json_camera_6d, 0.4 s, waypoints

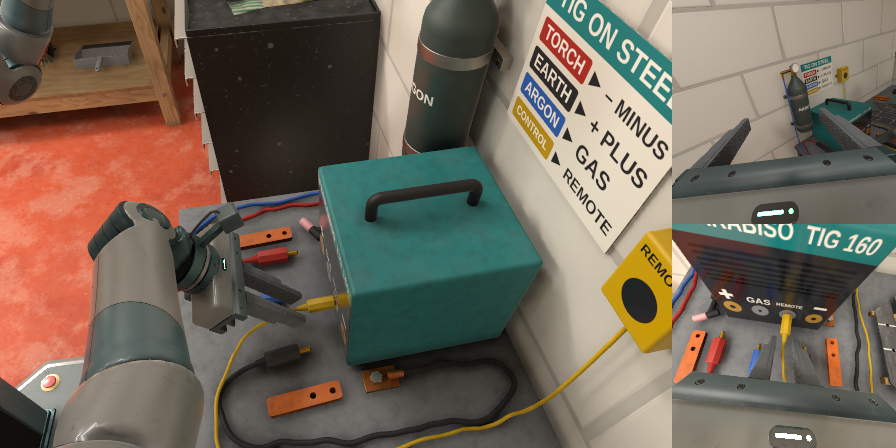R -63 123 692, 61 40 68, 21 75 -62, 28. L -195 -429 696, 95 28 -9, -29 80 -53, 128. Camera 670, 1 -64 -77
{"right": {"position": [-0.063, 0.123, 0.692], "rotation": [0.766, -0.521, -0.376, 0.206, 0.754, -0.624], "gripper": 0.028}, "left": {"position": [-0.195, -0.429, 0.696], "rotation": [0.078, -0.530, -0.845, -0.287, 0.799, -0.528], "gripper": 0.128}}

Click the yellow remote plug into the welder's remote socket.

{"right": {"position": [-0.065, 0.123, 0.693], "rotation": [0.768, -0.520, -0.374, 0.206, 0.753, -0.625], "gripper": 0.012}, "left": {"position": [-0.195, -0.429, 0.696], "rotation": [0.078, -0.529, -0.845, -0.287, 0.800, -0.527], "gripper": 0.128}}
